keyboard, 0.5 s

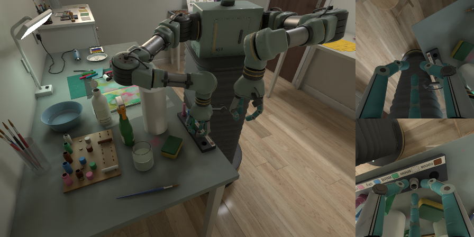R 92 597 627, -3 100 -1, -44 -2 -90, 30, tips 0 -23 146, 20 11 146, -20 11 146. L 222 430 532, 0 100 1, -89 0 -46, 28, tips 0 22 147, 19 -11 147, -19 -11 146. Base. Camera 648, 0 64 77, 100 0 0

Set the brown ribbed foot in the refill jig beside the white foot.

R> a77 r54 s59 k1 e21 x4 thumb 0 1 -1 index -3 -1 -1 middle 2 -1 -1
